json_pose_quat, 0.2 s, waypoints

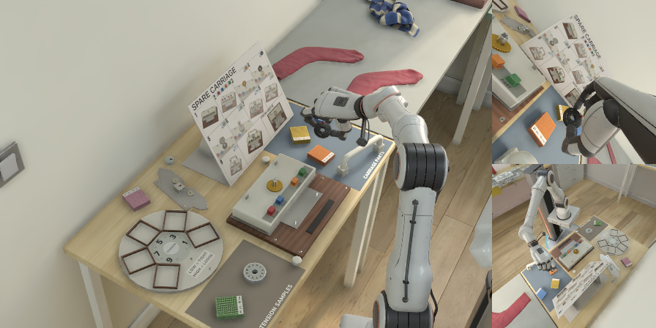R 305 -656 99, 14 -36 -92, 94 -24 24, 27, tips 23 33 155, 24 99 158, 9 63 92, -15 60 82, -31 59 74. Base. Camera 277 847 1391, 12 -71 -70, -98 -19 1
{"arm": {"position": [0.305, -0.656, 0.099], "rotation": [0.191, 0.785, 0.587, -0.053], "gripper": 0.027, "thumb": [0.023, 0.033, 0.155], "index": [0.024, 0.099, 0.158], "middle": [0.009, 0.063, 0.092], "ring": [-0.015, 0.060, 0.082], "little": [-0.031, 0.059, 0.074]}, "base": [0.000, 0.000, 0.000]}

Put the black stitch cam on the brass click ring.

{"arm": {"position": [0.332, -0.601, 0.108], "rotation": [0.208, 0.688, 0.692, -0.067], "gripper": 0.011, "thumb": [0.025, 0.056, 0.147], "index": [0.027, 0.077, 0.148], "middle": [0.009, 0.064, 0.091], "ring": [-0.015, 0.061, 0.081], "little": [-0.030, 0.059, 0.074]}, "base": [0.000, 0.001, 0.000]}
